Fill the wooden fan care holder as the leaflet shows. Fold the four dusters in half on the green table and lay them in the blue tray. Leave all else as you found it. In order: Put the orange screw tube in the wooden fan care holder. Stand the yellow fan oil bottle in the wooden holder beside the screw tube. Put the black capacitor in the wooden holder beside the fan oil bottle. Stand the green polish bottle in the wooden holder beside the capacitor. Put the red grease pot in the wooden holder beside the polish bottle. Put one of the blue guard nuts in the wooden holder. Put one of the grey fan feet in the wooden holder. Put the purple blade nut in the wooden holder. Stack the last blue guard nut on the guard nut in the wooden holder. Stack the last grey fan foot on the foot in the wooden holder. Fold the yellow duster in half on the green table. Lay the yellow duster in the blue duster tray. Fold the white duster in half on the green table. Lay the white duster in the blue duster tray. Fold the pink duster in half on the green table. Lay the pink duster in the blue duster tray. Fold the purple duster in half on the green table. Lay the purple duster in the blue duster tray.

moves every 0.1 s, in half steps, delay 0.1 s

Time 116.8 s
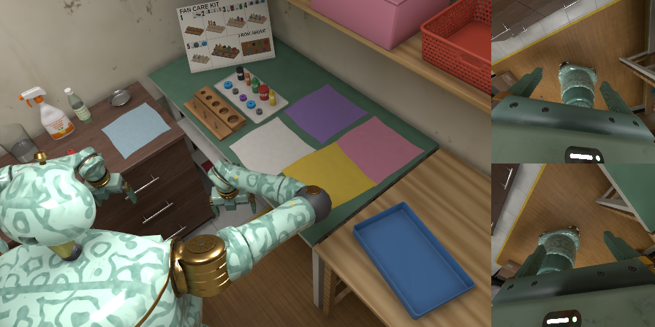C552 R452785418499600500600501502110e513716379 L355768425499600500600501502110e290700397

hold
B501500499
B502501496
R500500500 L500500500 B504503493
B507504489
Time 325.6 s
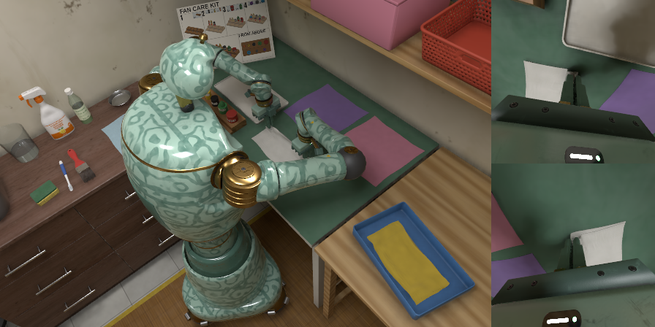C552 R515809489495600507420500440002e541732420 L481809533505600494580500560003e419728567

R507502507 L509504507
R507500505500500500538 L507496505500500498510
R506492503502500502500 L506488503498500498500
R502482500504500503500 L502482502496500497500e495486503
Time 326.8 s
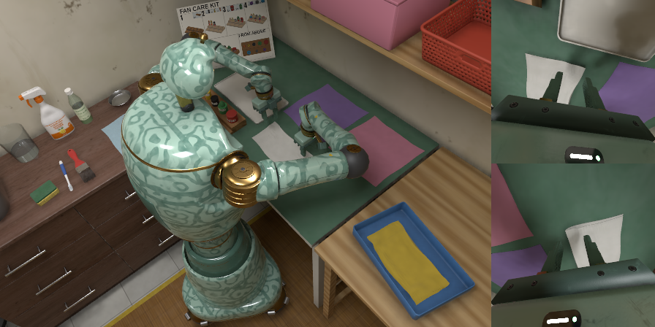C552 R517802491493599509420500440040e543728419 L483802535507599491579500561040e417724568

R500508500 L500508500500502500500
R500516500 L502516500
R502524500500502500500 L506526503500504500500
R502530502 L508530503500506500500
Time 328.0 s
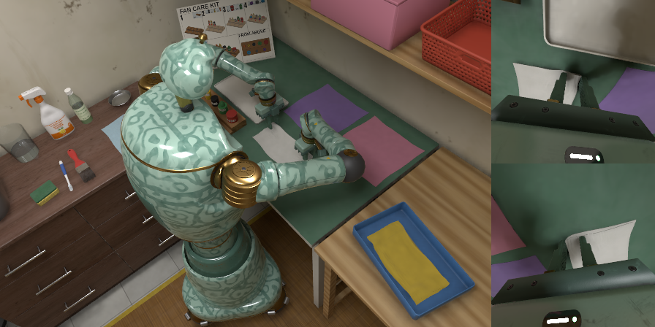C552 R517812491493599510419500441025e541734420 L485811536507599490582500557025e420729566

R493504495500500500490 L495506495500500500490
R495504495500500500496 L496506497500500498495
R493504495 L492506497
R493504495500500500495 L493506495500500500494
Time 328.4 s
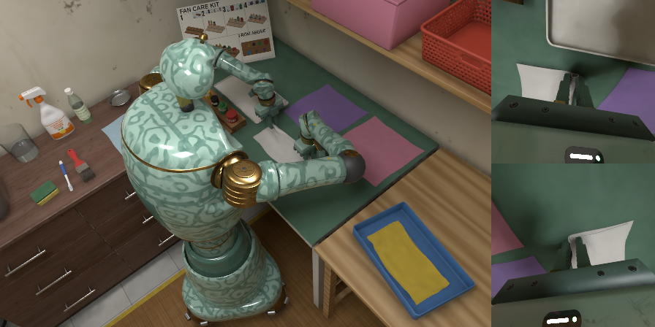C552 R516812491493599510419500441012e541734419 L484811535507599490583500556012e420729567

R491504493 L493506495
R491506493 L491506495500500500495
R491506493 L489506492500500500495
R489506492 L489506494
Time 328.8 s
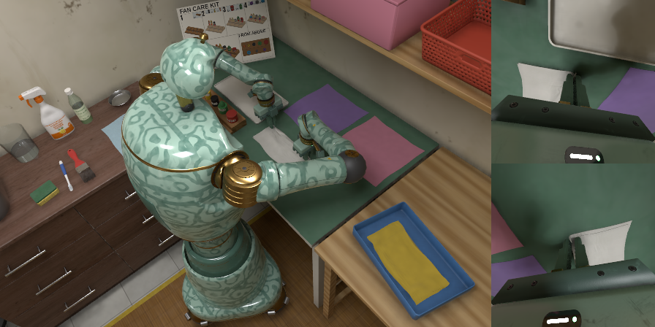C552 R515811490494599511419501441009e541734419 L484811535508599491583499556003e419729567

R491506493
hold
hold
R497502495498502502500 L494502497
R496500497 L496500497
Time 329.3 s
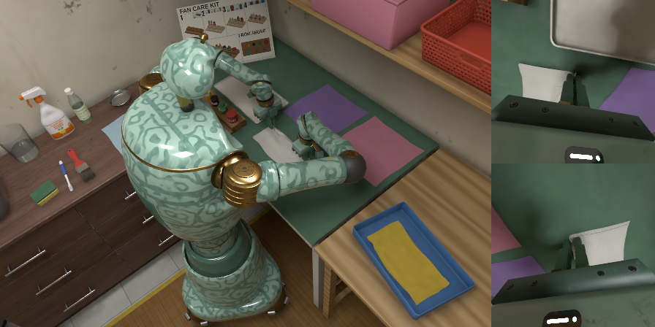C552 R515811490494599511419501441008e541734419 L483811535508599491583499556003e418729567

R498498498498502502500 L498496500500498502500
R498494500 L498492500500496502500
R496484497500502500500 L496482497
R493474495 L494472497
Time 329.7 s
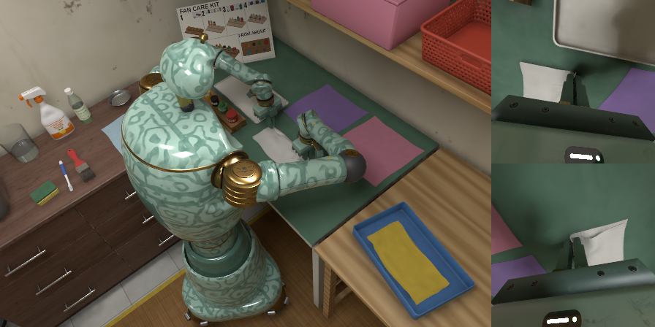C552 R514809490493599510418500442005e542733419 L483810534507599490582500558003e418728567

R493468493500500500495 L495466495
R491466493 L491464493
R482456485 L482456485
R473442476 L471444475498500500500
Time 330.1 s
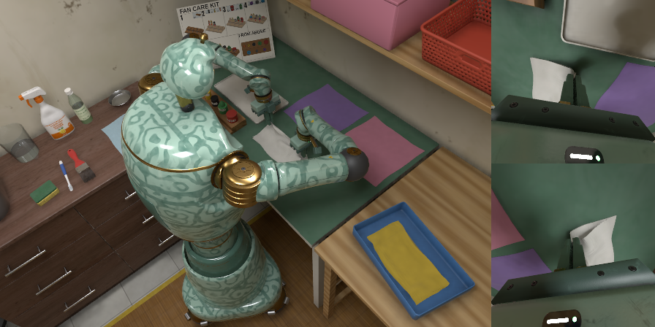C552 R513803488493599510418500442003e543730418 L481803533507599490582500558003e417725568

R466438469 L466438471
R466438469500500502500 L466438471
R468440469 L468440471
R468442471500500502500 L470440469
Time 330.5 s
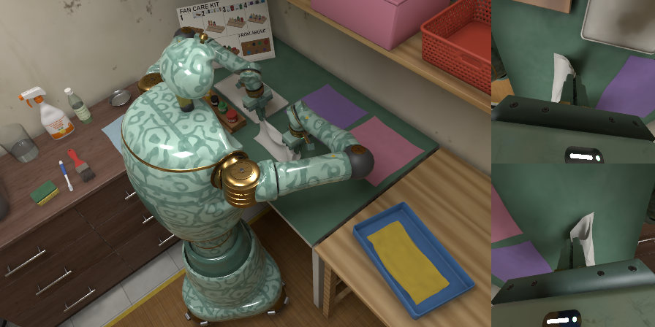C552 R506790482493599511418500442003e545723414 L474790527508599490582500558003e412719570

R478448472500502500500 L482446473498502500500
R492454474500502500500 L495456477
R497460477500502502500 L503460480498504500500
R499462478500504502500 L503460480
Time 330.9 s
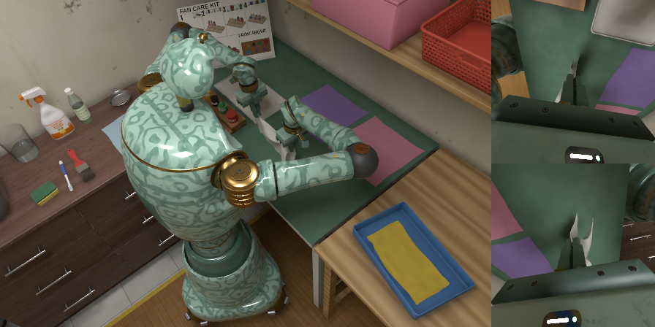C552 R502779476493599511418500443003e546717411 L471779522508599489582500557003e410714571

R497460477 L501460480498504500500
R498458475502502500500 L503458478
R497460477502504500500 L503458480500502500500
R499464478 L503462480500502500500
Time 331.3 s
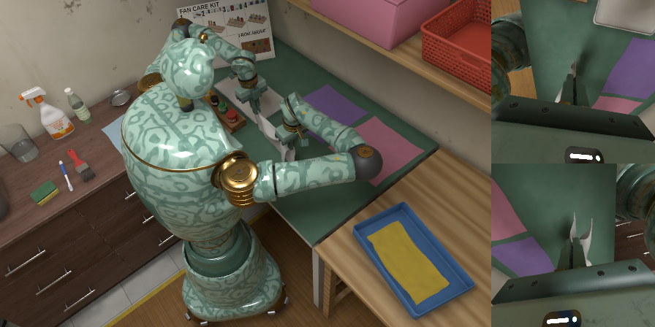C552 R502770472492599513416501445003e547712405 L472770517508599488584500555003e412710570

R498476486 L502478488498502500500
hold
hold
hold
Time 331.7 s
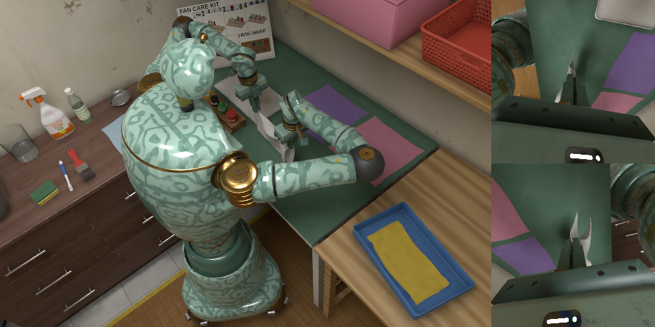C552 R502766469492599512416500446003e547710402 L472766515508599487584500554003e414707570

hold
B500498500
L498498500 B500494500
B500487500
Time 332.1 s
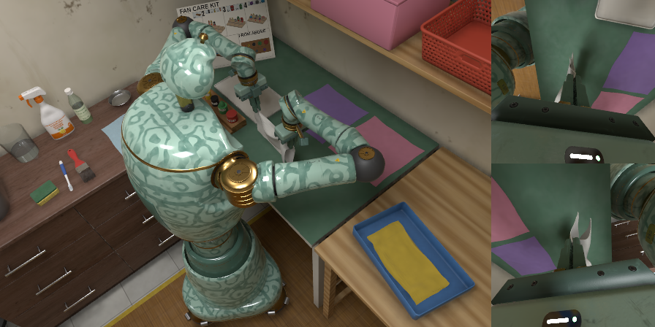C552 R502766469492599512416500446003e548710402 L473766515508599487584500554003e414707570

B500480500
B500473500
B500467500
B500461501
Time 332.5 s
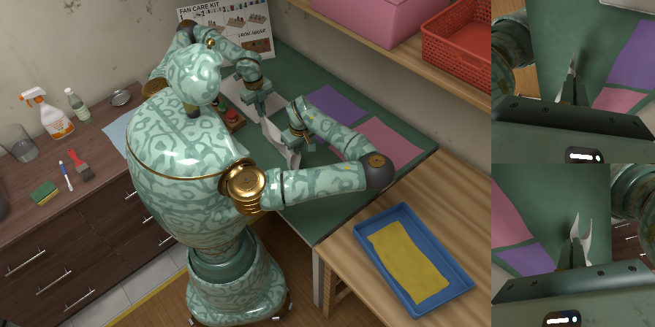C552 R508766461492599512416500446003e552710396 L478766508508599487584500554003e419707563

B500456501
B500451500
B500448500
B500444500
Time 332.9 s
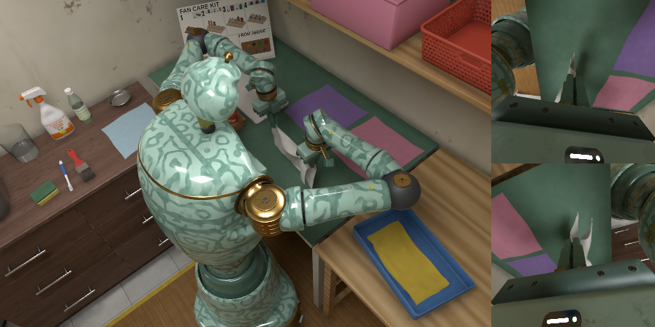C552 R520766446492599512416500446003e564710381 L490766492508599487584500554003e430707548

B500441501
B500438501
B500437500
B500436500
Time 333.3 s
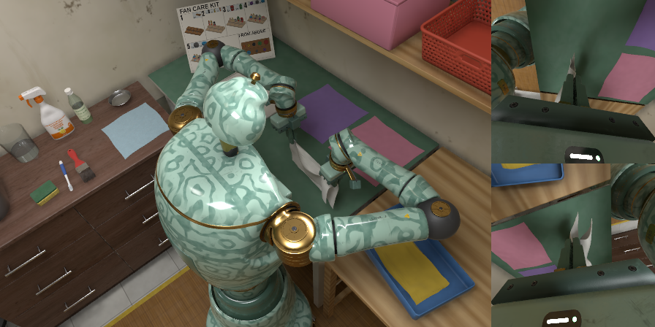C552 R535766425492599512416500446003e579710361 L506766471508599487584500554003e445707528

B499437500
B499439501
B500440501
B500442500
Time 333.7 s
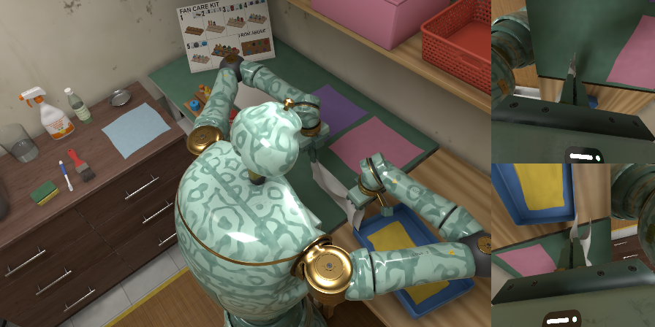C552 R551766403492599512416500446003e595710339 L522766449508599487584500554003e461707506

B500446500
B500450500
B500454500
B500459500
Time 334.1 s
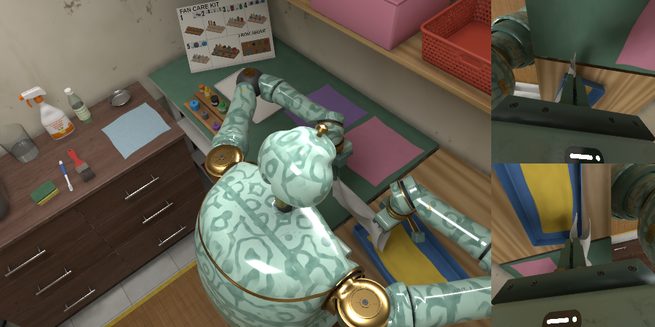C552 R565766385492599512416500446003e610710320 L536766431508599487584500554003e475707487

B500466501
B500472501
B500478500
B500484500
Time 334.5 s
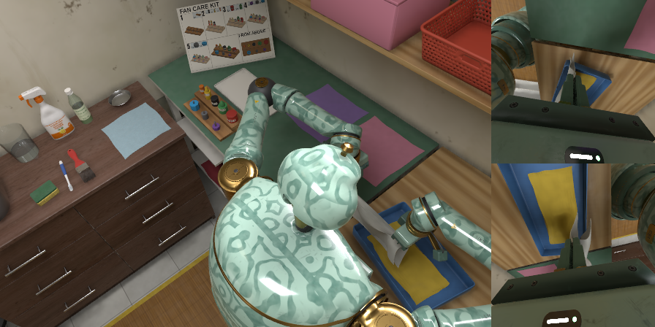C552 R574766374492599512416500445003e619710308 L544766420508599487584500555003e484707475

B500491500
hold
hold
hold
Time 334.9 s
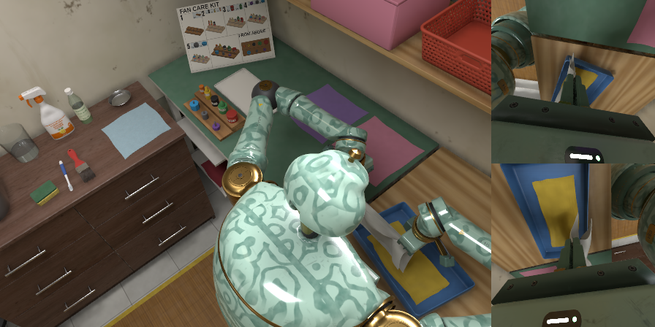C552 R576766371492599512416500445003e622710304 L546766417508599487584500555003e487707471

hold
hold
hold
hold
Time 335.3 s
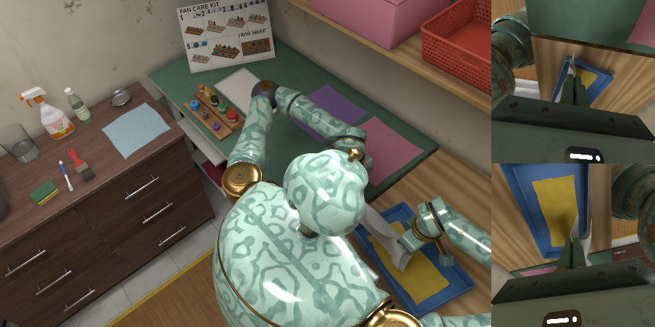C552 R576766371492599512416500445003e622710305 L546766417508599487584500555003e487707471

hold
hold
R504500488500502500500 L507500491500502500500
R508502477500504500500 L515502480500504500500
R514506464500508500500 L525504469500508500500
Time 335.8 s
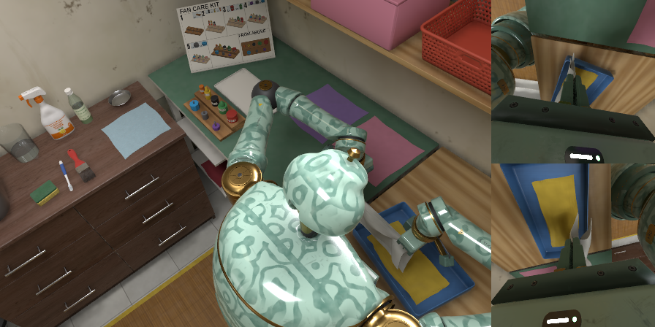C552 R576766370492599512416500446003e622710303 L546766417508599487584500554003e488707471

R517506456500510500500 L532506464500510500500
R517506454500510500500 L534506463500510500500
R515506454500510500500 L534506463500508500500
R517506452500510502500 L532506462500508498500
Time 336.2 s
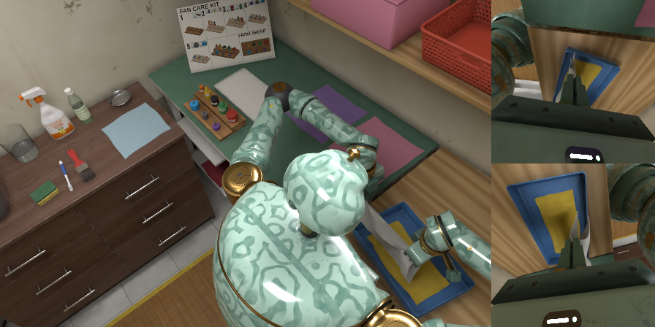C552 R579768362493599513413501451003e622711293 L553768410507599487587501548003e498708468

R517508454500508502500 L532508464500510498500
R514516464498508500500 L527516470500508500500
R510526475 L517524478500506500500
R504538488 L508536489
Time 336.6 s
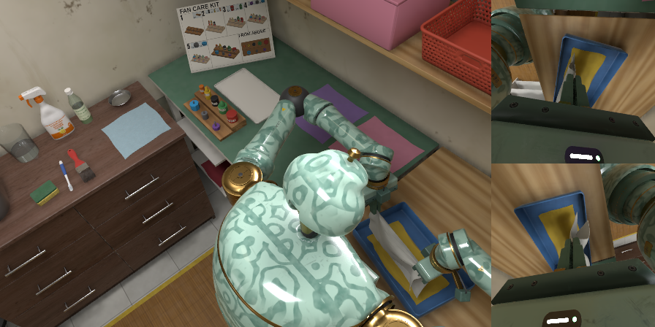C552 R583770352493599514410500457003e620712280 L560770402506599487590500543003e509709463

R501544496500502500500 L502546498
R504546501 L504548503
R512544504 L510544503
R519540509 L519540509
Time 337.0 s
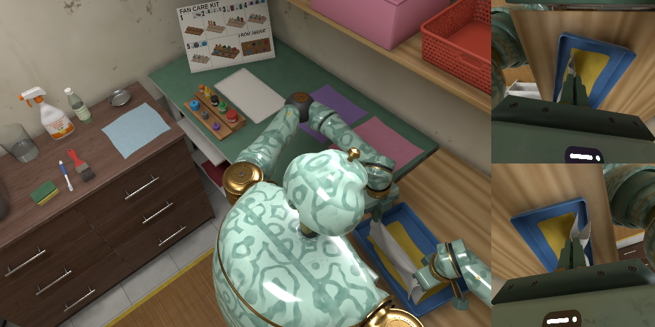C552 R584779351494599513409500459003e619717279 L561779401506599486591500542003e511715462

R526536512 L526536514
R532534515 L530536515
R532534515 L532534515
R532534515 L532534515
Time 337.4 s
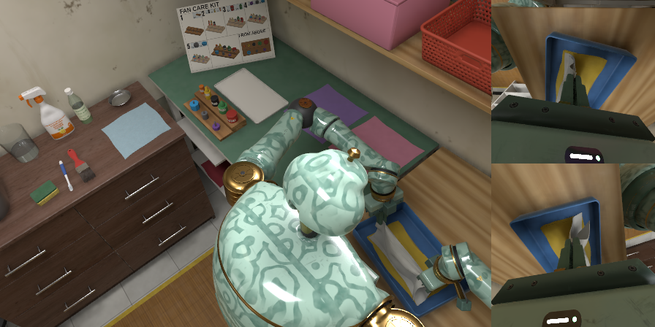C552 R590788354493599513409499459003e619721279 L567788404506599486591500542003e513719460

R532532515 L532532515
R534532515 L532532515
R534532515 L534534515
R532532515 L534534515
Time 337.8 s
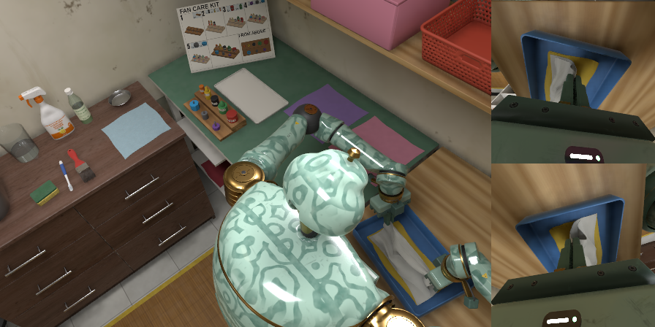C552 R598796357493599513409499459003e619724282 L575796407506599486591501542003e517725457

R530532513 L530532515
R528532512 L528530514
R525528512 L525528510
R517522509 L517524507
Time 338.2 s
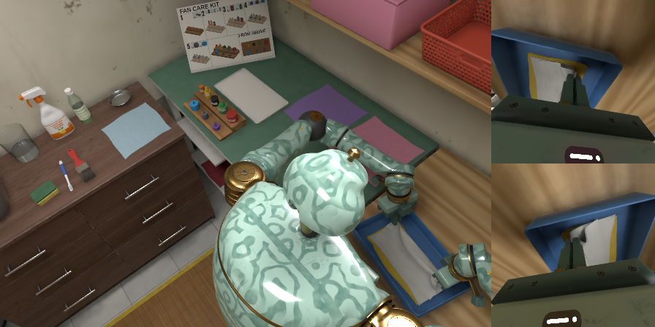C552 R604803360493599513409499459003e619727284 L581802410506599486591500541003e519728454

R512516504 L511516506
R506508501 L505508505
R502502500
hold
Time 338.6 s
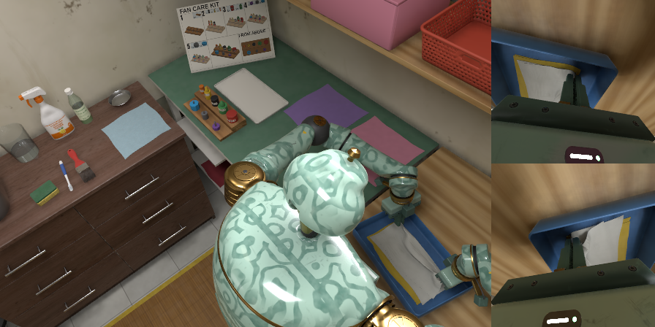C552 R607807361493599513409500459003e619729285 L584806411506599486591500541003e521730452

hold
hold
R502500500500500500511 L502500500500500500511
R506500503500500500525 L506500503500500500525
R508500503 L508500503
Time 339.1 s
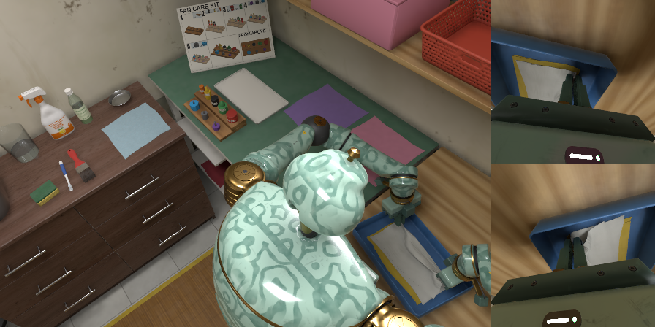C552 R607807361494599513409500459020e619729286 L584807412506599486591500541020e521730452

R508498503 L508498503
R506490503 L506490501
R504478503500500500504 L504478501500500500504
R498464500 L498466500
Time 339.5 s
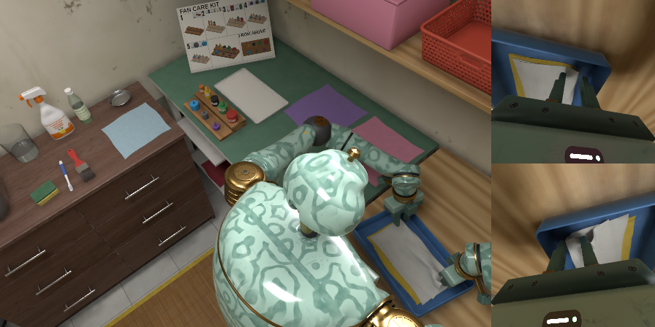C552 R609806362493599513409500459032e619728286 L586805412506599486591500541032e522730451

R494456497 L494456499
R492452497 L492450497
R490450497 L492450497
R490452497500500500500e503470492 L492452497
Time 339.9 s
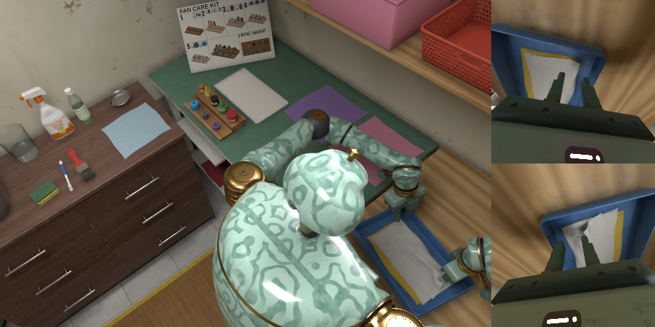C552 R608796362494599513409500459032e620724284 L585796412506599486591500541032e521725453

R492454497500500500503 L492454497500500500503
R494472497 L494472497
R498490500 L498490498
hold
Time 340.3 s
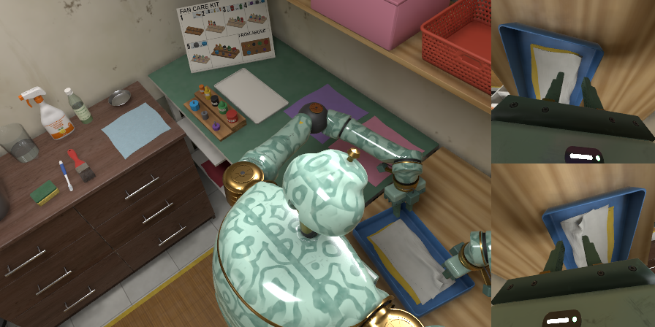C552 R606789361494599514409500459035e620719283 L584789411506599486591500542035e520719455

hold
hold
hold
R502514498500500500491
R502530498498500498482
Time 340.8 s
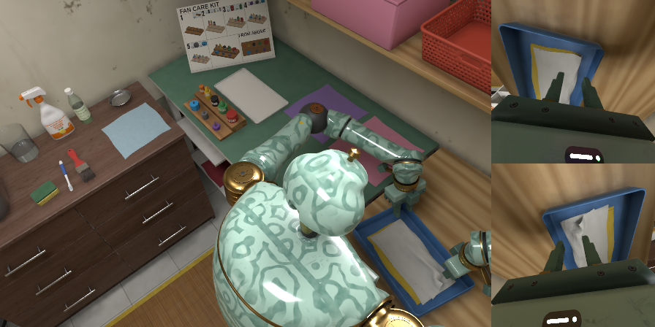C552 R607789361494599514409500459035e620719283 L584789411506599486591500542035e520719455

R502536498
R502534500498500500493
R502536500
R504536499500500498491
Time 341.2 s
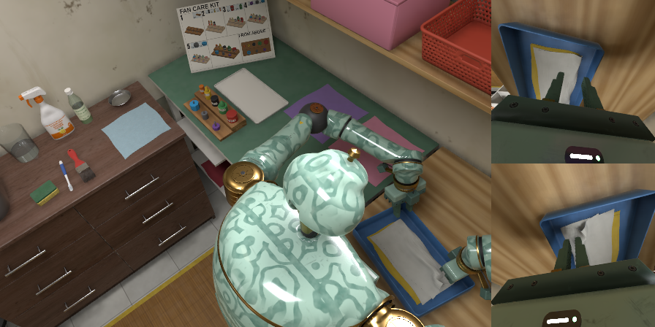C552 R607798361494599512409500458009e620723285 L584789411506599486591500542035e520719455

R502534498498500498500
R502532498
R500528500
R498522500
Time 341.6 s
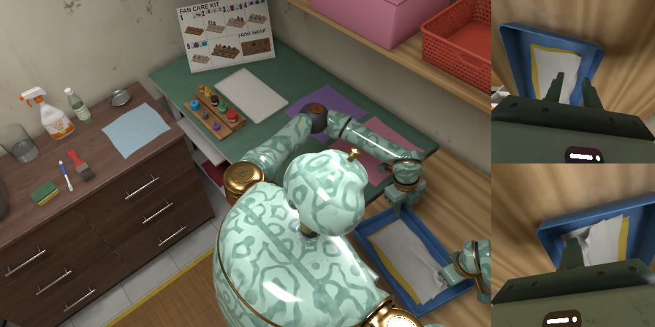C552 R608804361495599511409500459000e620726286 L584789411506599486591500542035e520719455

R494520497
R489520494
R481514489
R474506484
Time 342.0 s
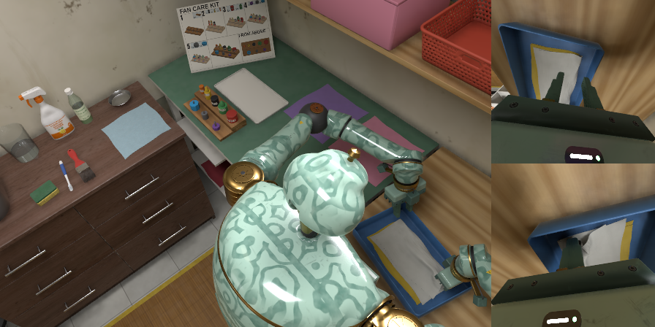C552 R606809360495599511409500459000e619729287 L584789411506599486591500542035e520719455

R470502483 L498498500
R468500483
R468500485
R468500485
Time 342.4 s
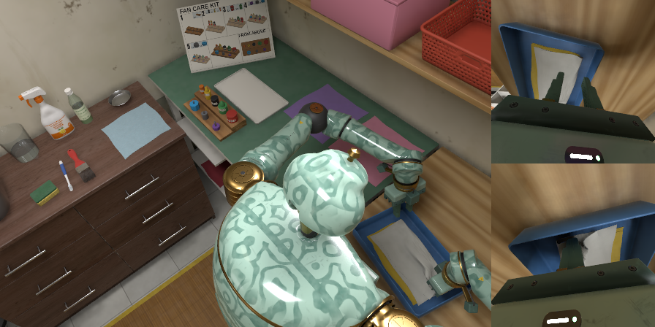C552 R600810357495599511409500458000e619730285 L584789411506599486591500542035e520719455

R470500485
R470500483
R468500483
R468500485
